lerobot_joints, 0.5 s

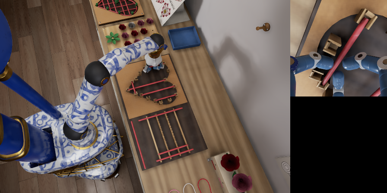R joints -35 31 -11 80 6 69 114, 520 240 23, 0 0 -100, -1 -100 0, 16, tips 0 -18 132, 13 8 132, -14 8 132. Torso joints 286. Base. Camera 258 -270 1092, 15 31 -94, 95 -29 6
{"j1.pos": -34.9, "j2.pos": 31.1, "j3.pos": -10.7, "j4.pos": 80.4, "j5.pos": 5.5, "j6.pos": 68.9, "j7.pos": 114.4, "grip.pos": 12, "thumb_x.pos": 0.0, "thumb_y.pos": -17.5, "thumb_z.pos": 132.3, "index_x.pos": 13.3, "index_y.pos": 7.9, "index_z.pos": 132.4, "middle_x.pos": -13.7, "middle_y.pos": 7.6, "middle_z.pos": 132.2, "t1.pos": 285.9, "forward.pos": 0.0, "left.pos": 0.0, "turn_left.pos": 0.0}

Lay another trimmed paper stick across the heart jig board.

{"j1.pos": -34.7, "j2.pos": 30.2, "j3.pos": -10.7, "j4.pos": 79.9, "j5.pos": 5.7, "j6.pos": 70.0, "j7.pos": 114.2, "grip.pos": 15, "thumb_x.pos": 0.0, "thumb_y.pos": -18.4, "thumb_z.pos": 132.3, "index_x.pos": 15.9, "index_y.pos": 9.2, "index_z.pos": 132.8, "middle_x.pos": -15.7, "middle_y.pos": 9.6, "middle_z.pos": 132.2, "t1.pos": 285.9, "forward.pos": 0.0, "left.pos": 0.0, "turn_left.pos": 0.0}
